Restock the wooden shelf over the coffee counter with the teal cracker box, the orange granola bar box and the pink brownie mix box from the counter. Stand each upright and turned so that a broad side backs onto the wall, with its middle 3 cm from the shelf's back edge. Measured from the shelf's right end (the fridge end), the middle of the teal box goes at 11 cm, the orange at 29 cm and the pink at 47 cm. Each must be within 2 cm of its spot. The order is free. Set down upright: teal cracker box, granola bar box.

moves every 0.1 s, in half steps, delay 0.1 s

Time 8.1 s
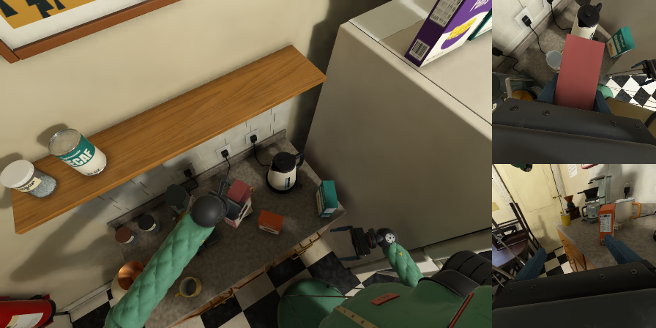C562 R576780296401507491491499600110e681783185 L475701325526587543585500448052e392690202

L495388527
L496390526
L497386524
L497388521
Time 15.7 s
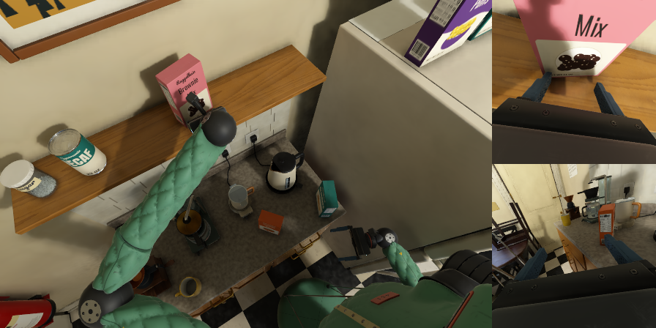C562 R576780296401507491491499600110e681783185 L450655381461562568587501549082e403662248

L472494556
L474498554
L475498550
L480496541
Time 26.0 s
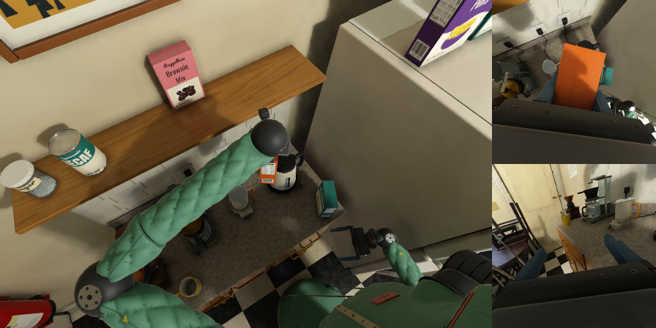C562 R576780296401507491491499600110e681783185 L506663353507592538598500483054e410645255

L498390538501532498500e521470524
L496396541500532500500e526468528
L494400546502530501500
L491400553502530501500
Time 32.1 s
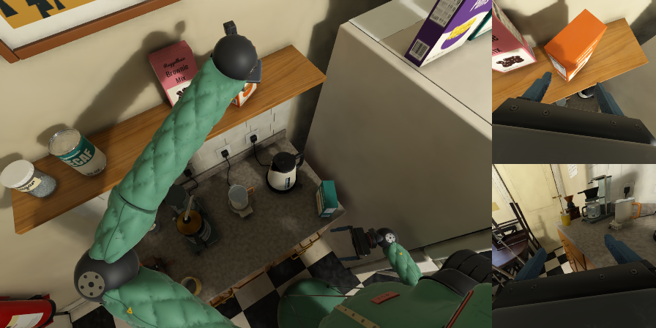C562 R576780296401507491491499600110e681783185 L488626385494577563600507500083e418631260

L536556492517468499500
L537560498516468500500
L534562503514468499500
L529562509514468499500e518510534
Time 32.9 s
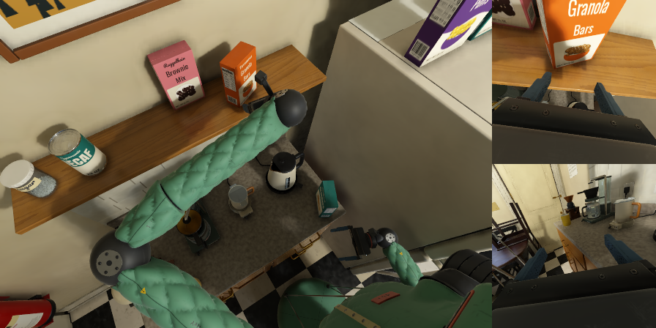C562 R576780296401507491491499600110e681783185 L498650387466563570590501543083e422634269

L496512507503492500500
hold
hold
hold
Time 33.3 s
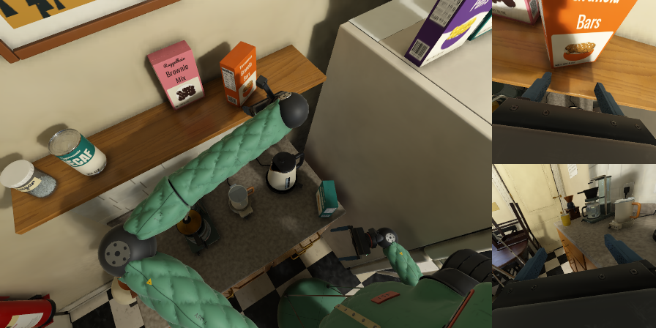C562 R576780296401507491491500600110e681783185 L497654390461561569587500549083e424636272

hold
L488500519
L477500544
L470500559
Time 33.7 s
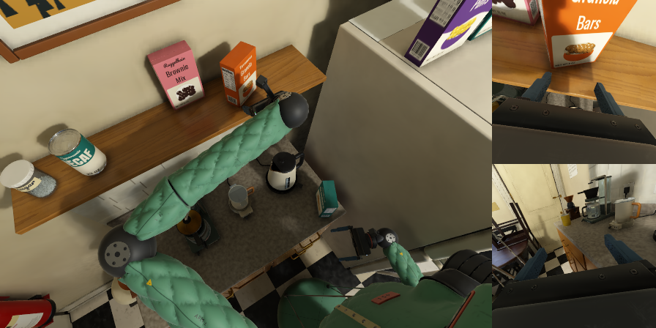C562 R576780295401507491491499600110e681783185 L496654393461561569587500549083e424637273

L467498562
L464498562e513510519
L463496560e513510519
L464494559e514510520
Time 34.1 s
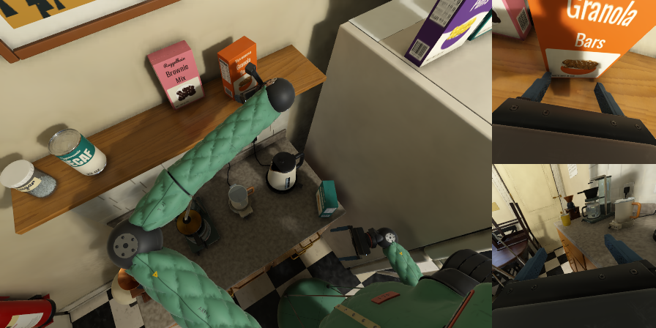C562 R576780296401507491491500600110e681783185 L488655407461562568587500549083e427639277

L470494556
L473498546
L479498532
L488496516
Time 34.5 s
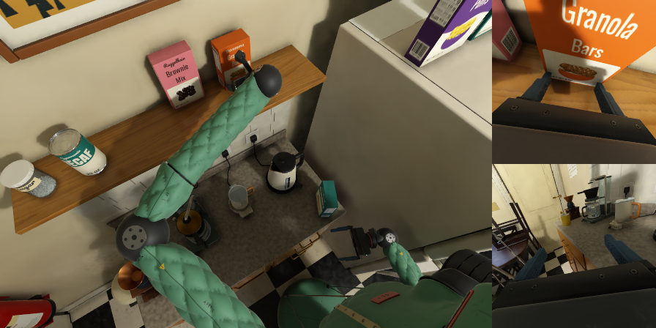C562 R576780296401507491491500600110e681783185 L482655418461562568587500549083e429640281

L497494503
hold
hold
hold
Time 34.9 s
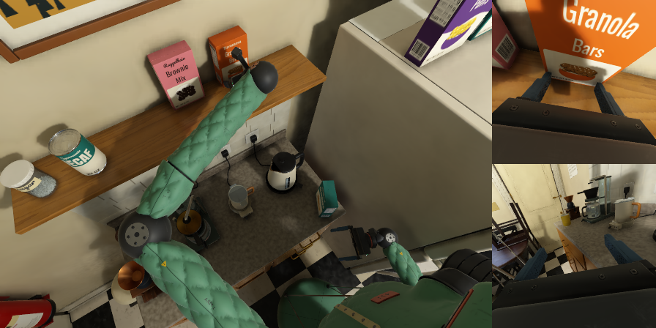C562 R576780296401507491491499600110e681783184 L481654420461562569587500549083e430640281

hold
L519496469502500501528
L537494440500502500500
L553492419496504499500e487488481
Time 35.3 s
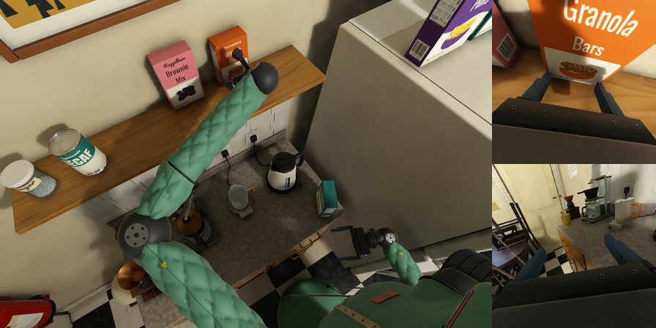C562 R576780296401507491491500600110e681783185 L484654416461561569587500549099e428640279

L562494411490506499500e493480483
L574504410482510500500
L580516418477512499500
L585532431476514497500
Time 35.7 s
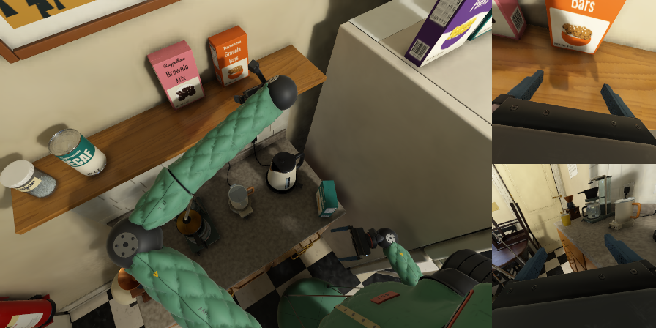C562 R576780295401507491491499600110e681783185 L497655398466567566590504543110e427636276

L585548439476516497500
L583562445479514497500
L500498497500500500500
hold
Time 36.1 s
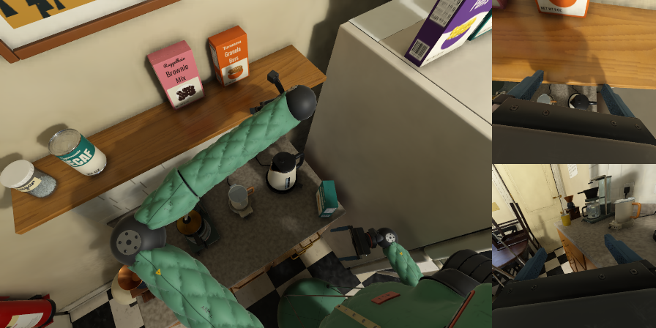C562 R576780296401507491491500600110e681783185 L507659391469572562592508538110e428636277

hold
hold
hold
L518496471497500497500
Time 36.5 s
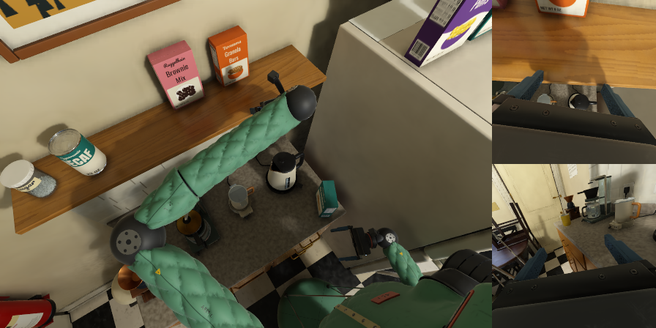C562 R576780296401507491491499600110e681783185 L507659391469572562592508537110e428636277

L539500444493500496500
L555524434491502498500
L563554441489504498500
L564578452489504498500
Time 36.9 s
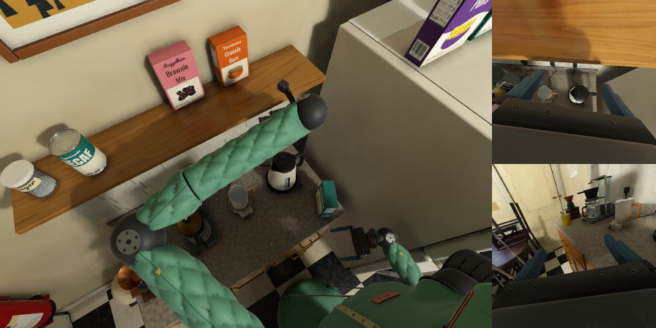C562 R576780295401507491491499600110e681783185 L517665379471576558593508535110e429637279

L561588463490506496500e512536529
L559592469491506498500
L556592469491506498500
L559594469491506498500
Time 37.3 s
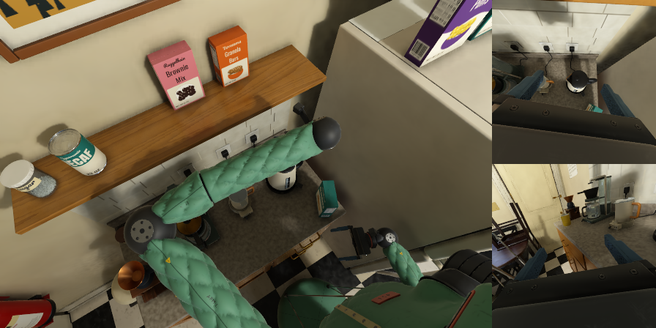C562 R576780296401507491491499600110e681783185 L528682373474580554594509531110e431642284

L556590472493506496500
L556592472493508496500e518552531
L555592471493508496500e519552530
L555594471494508495500e522556530
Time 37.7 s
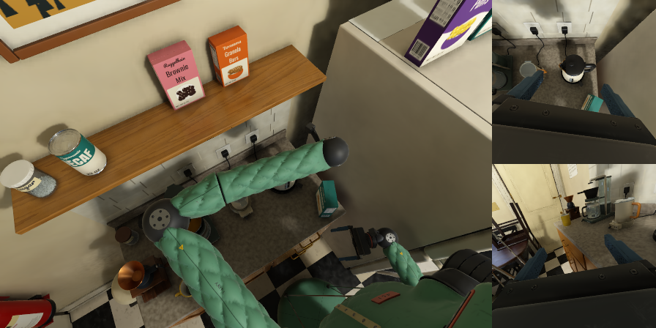C562 R576780296401507491491499600110e681783185 L542705367479584550596508525110e437655293

L556594472494510495500
L555588471494510495500
L556590469494510495500
L556588467495512496500
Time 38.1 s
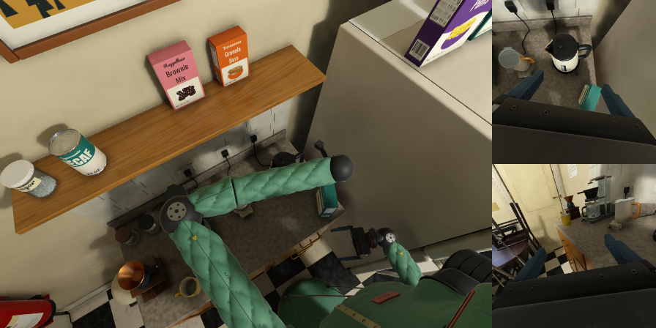C562 R576780296401507491491500600110e681783185 L553723362485587548598506519110e441665298

L557588465495514496500e526558522
L560586462495514493500e527558518
L560582459495514493500e527560518
L562582454497516495500e528566517
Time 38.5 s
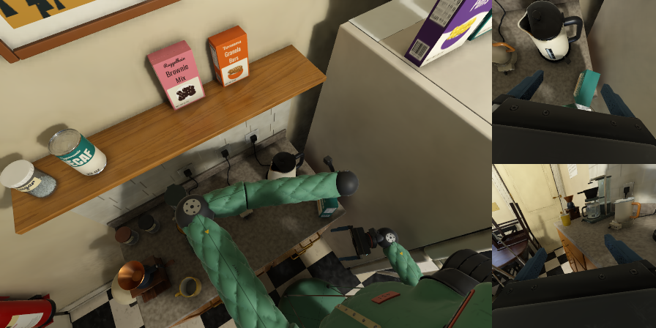C562 R576780296401507491491499600110e681782185 L567745354494589545600503508110e449680304

L561584452497518495500e529564515
L557572457497514495500
L551572460498508496500
L537564476500504497500
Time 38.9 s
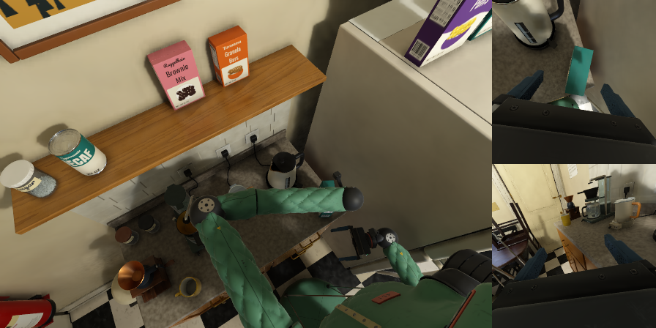C562 R576780296401507491491500600110e681783185 L580762345501590544600500498110e456694308

L520554496
L507534501
L501510498
hold
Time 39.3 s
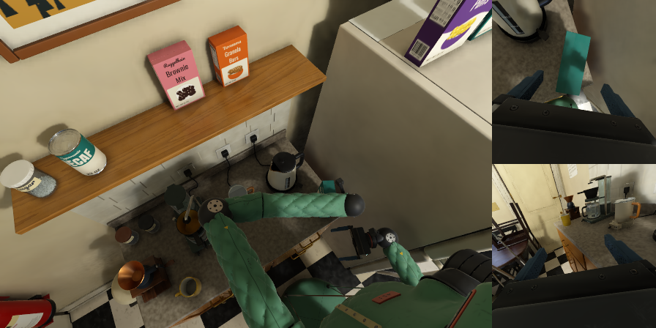C562 R576780296401507491491500600110e681783185 L583770345502590544600499497110e459699308

hold
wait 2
L497498497
L496498499e497492500
Le497492500
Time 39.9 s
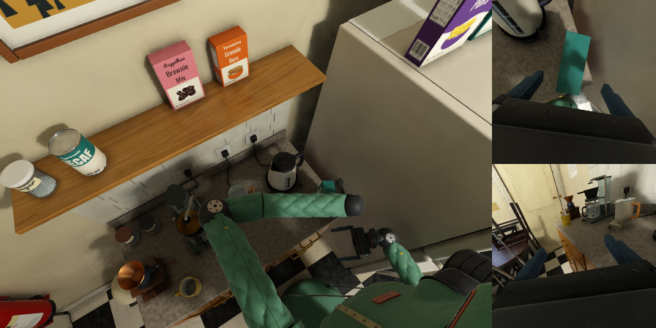C562 R576780296401507491491500600110e681783185 L582770345502590544600499497110e459699308

hold
hold
hold
L496528507502500501500
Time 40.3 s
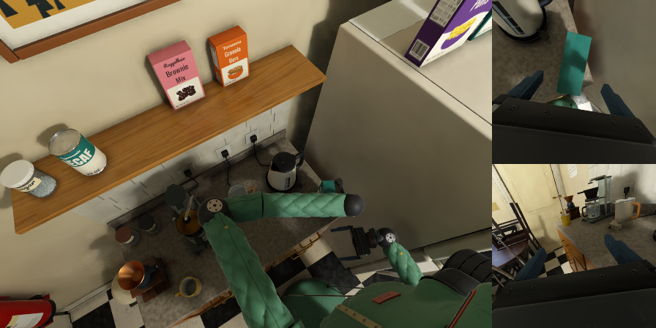C562 R576780296401507491491499600110e681783185 L582770346502590544600499497110e459698308

L493558520
L493572529
L498564530500498500500e516532500
L500556524
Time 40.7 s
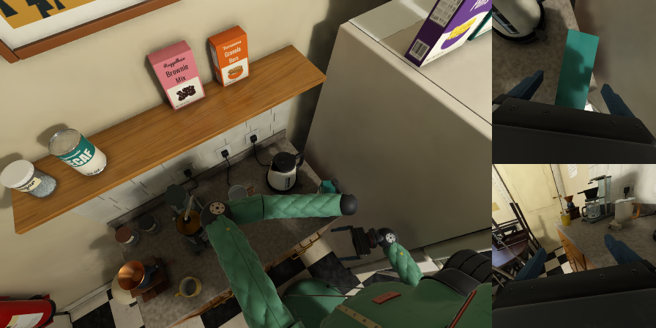C562 R576780296401507491491500600110e681783185 L581783351501590544600500498110e459704307

L500540518
L501522508
L500504500
hold
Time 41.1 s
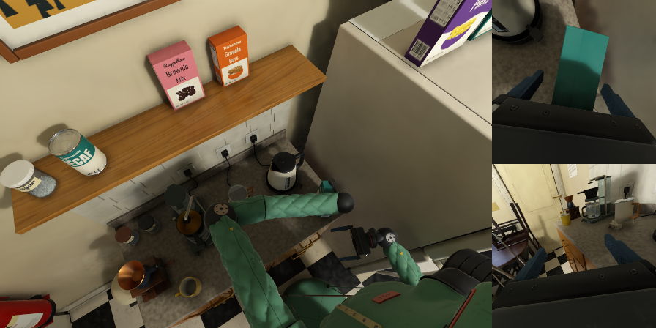C562 R576780296401507491491500600110e681783185 L581790354501590544600500498110e462709307

hold
L500496497500500500460
L498496499500500500460
L498498499502500501460
L500498497502500501460
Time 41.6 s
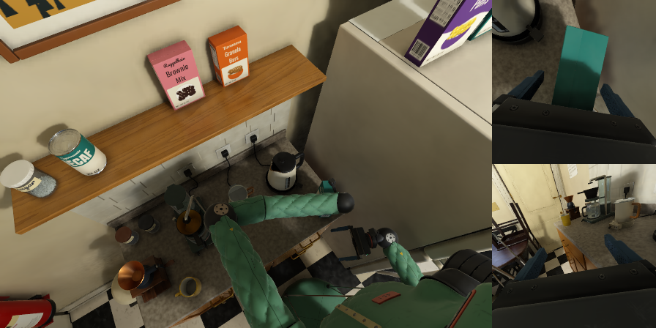C562 R576780296401507491491500600110e681783185 L581790354501590544600500498098e462709307

L501496496500500500460
L500496497500500500460
L498490496500500500490
L497462500500500500490
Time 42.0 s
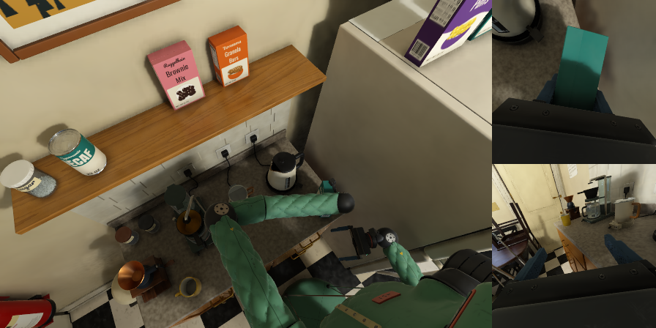C562 R576780296401507491491499600110e681783185 L581790354501590544600500498054e462709307

L495430503500500500490e488456505
L491402508e486438507
L488392511e483434504
L484386518e479434500
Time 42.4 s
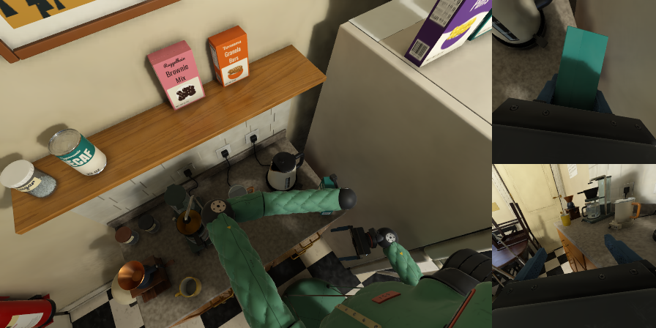C562 R576780296401507491491500600110e681783185 L580775356501590544600500498053e459698309

L480388523e479434497
L477390523e478436494
L476392524e480436493
L476388527502504501500e477434490
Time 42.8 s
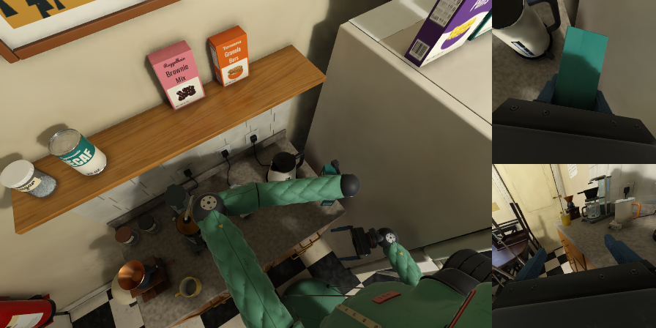C562 R576780296401507491491500600110e681783185 L576752361501590544600500498053e454683308

L476388527500508500500e475434486
L476392524501508498500e478440486
L476388524503510500500e478444483
L476392524502510501500e482446484
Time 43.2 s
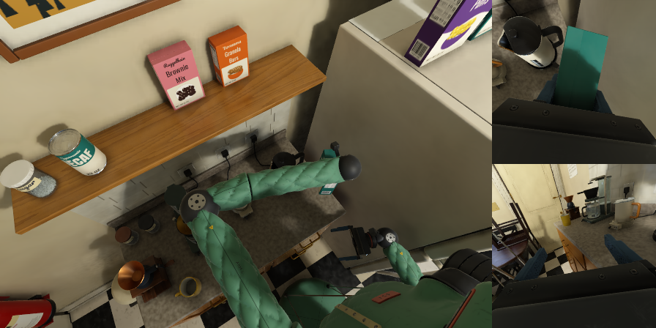C562 R576780296401507491491499600110e681782185 L572732367503590543600500494053e451672305

L477392523500510500500e485446484
L476386524501512498500e480448480
L476388521503514500500e485452481
L476392521502514501500e486456482
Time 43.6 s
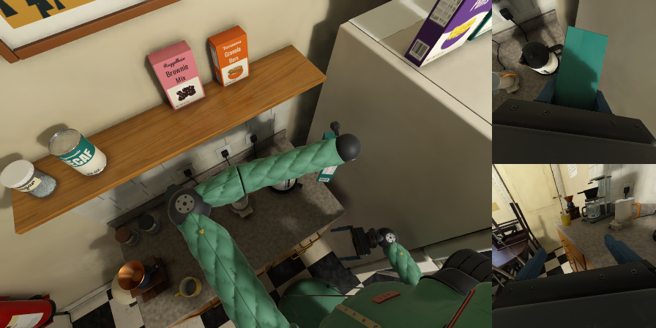C562 R576780296401507491491499600110e681783185 L566706373507590543599500484053e446658301

L478390518500514500500e492456485
L478390518501514498500
L477388517503514500500
L475386516503516500500
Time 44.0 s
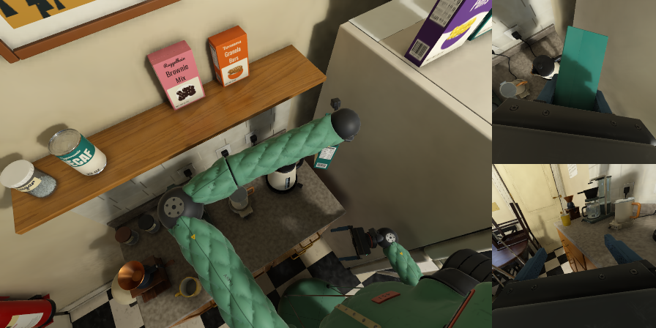C562 R576780296401507491491500600110e681783185 L561683378512590542596500473053e444648297

L480390514500516500500
L480386514500516500500
L480390514501516498500
L478388516503518500500
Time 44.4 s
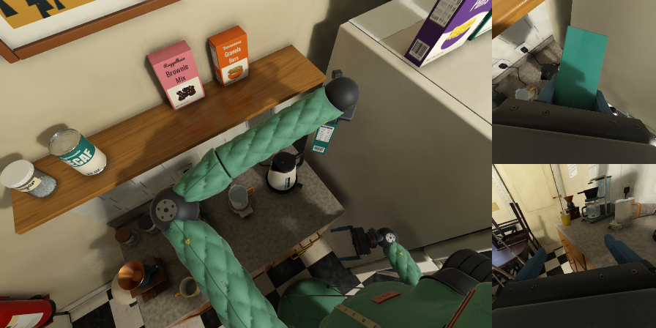C562 R576780296401507491491500600110e681783185 L557660382516590540592500462053e445640295

L477388514503520500500
L475392516500520500500
L472390523500520500500
L467400532503520500500
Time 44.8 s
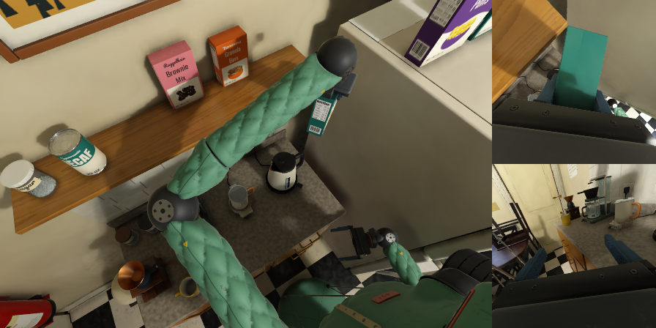C562 R576780296401507491491499600110e681783185 L552637386522590537586500449053e448632295

L460404542503518500500
L453424557500516500500
L449444570501512498500
L444468581
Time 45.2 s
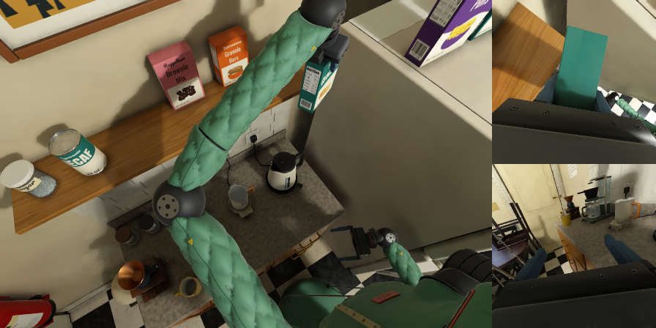C562 R576780296401507491491499600110e681783185 L543620398527590534578500437053e454628297

L443488586
L447502581502500501500
L455508569
L463510558
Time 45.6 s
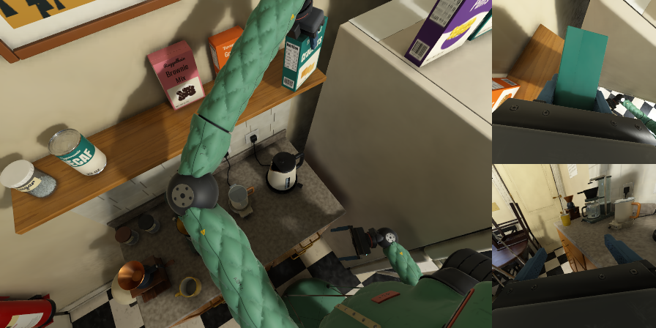C562 R576780296401507491491500600110e681783185 L533618415528590533577500436053e460628301

L470508543
L483502520
L493498502
hold
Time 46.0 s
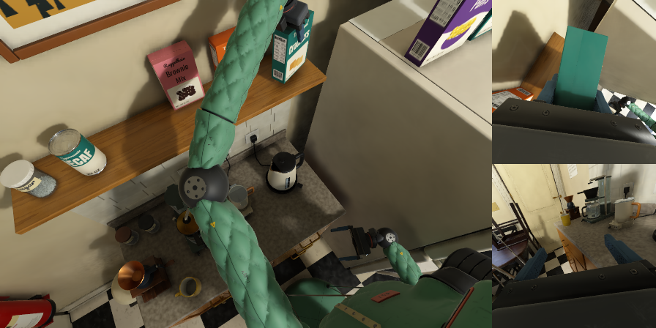C562 R576780296401507491491500600110e681783184 L527621425528590533577500436053e465629304

hold
hold
L500496497
L500506497
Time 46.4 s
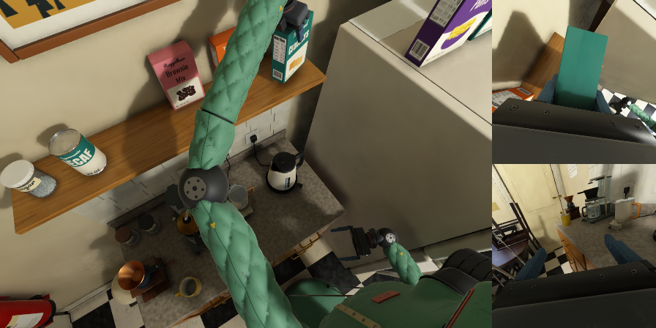C562 R576780296401507491491499600110e681783184 L527621425528590534577500436053e465629304

L497522495
L494532495
L492528493
L495516493
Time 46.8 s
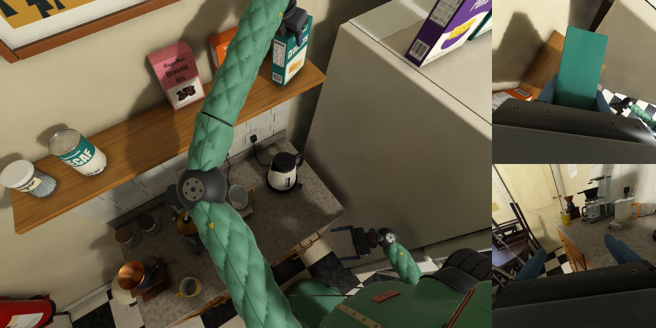C562 R576780296401507491491500600110e681783184 L526626426528590534577500436053e462633304

hold
hold
hold
hold
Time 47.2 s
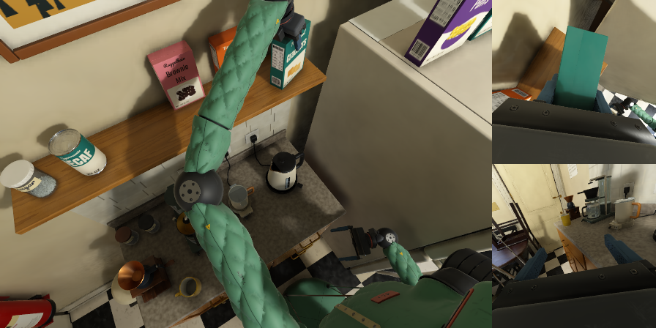C562 R576780296401507491491499600110e681783184 L526628425528590534577501436053e461633304

L500500497500500500529
hold
hold
hold
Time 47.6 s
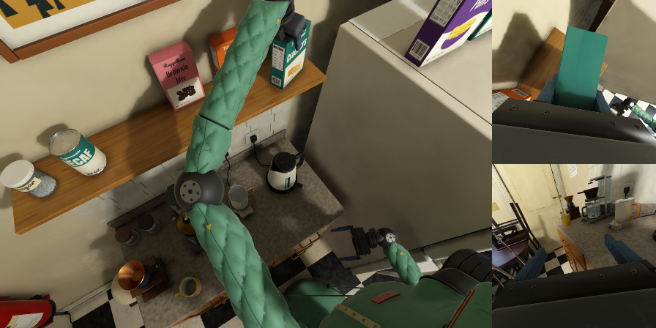C562 R576780296401507491491499600110e681783185 L526628425528590534577500436072e462633304

hold
L498496493
L493480486
L484452473
